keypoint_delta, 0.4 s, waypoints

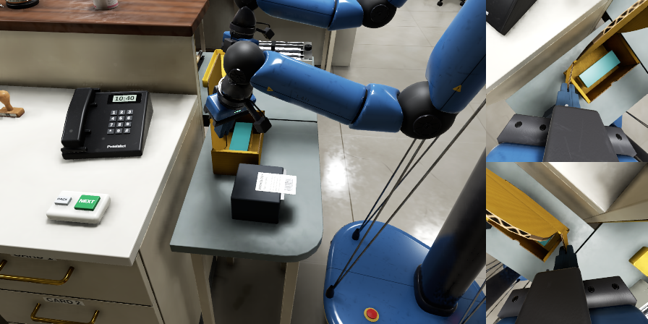R -33 493 921, -18 97 -16, -66 -1 75, 2. L -58 489 677, -25 90 35, 82 0 57, 2. Base. Camera 657, -1 66 75, 100 2 0

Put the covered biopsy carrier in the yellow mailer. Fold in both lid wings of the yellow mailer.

R516500463475500527498501528 L535501546456500459478500453 B500500500
